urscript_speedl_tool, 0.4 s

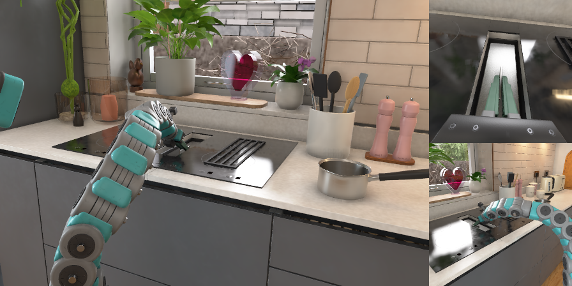R -104 415 1332, 32 62 72, 92 0 -40, 5. Camera 1291, 1 28 96, 100 -3 0

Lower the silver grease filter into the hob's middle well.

speedl(in_tool([-0.002, 0.002, 0.001, -0.01, 0.01, 0.00]), a=5)
rq_move(177)
